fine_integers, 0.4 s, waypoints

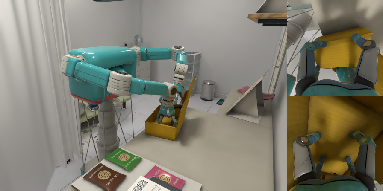R 476 -17 815, 1 1 -100, -97 24 0, 89, tips 0 -51 123, 51 0 123, 0 52 123, -51 0 124. L 441 115 896, -6 -32 -95, 76 60 -25, 121, tips 0 60 123, 35 0 122, 0 -75 119, -53 0 123. Base. Camera 857 -855 1327, -51 79 -34, 84 55 2
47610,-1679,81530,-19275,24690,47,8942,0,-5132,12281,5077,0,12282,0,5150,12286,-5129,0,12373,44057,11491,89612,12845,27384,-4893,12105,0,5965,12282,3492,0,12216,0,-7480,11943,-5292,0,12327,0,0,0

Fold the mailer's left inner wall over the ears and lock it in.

48361,-2174,81512,-16439,25772,847,8899,0,-5117,12282,5118,0,12318,0,5151,12289,-5057,0,12321,44356,11615,89295,12728,27180,-4404,10661,0,4458,12315,3457,0,12209,0,-4997,12538,-3563,100,12234,4,-1,1
